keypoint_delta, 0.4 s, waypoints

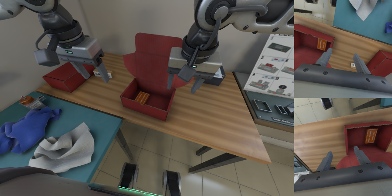R 115 219 246, 4 98 17, -97 0 25, 68. L -175 201 280, 4 98 17, -97 0 26, 68. Base. Head 9 48. Camera 391, 0 74 67, 100 0 0

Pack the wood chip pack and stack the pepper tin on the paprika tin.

R580464452505499505493500495 L524475469497501496499500507 B500500500 E501499
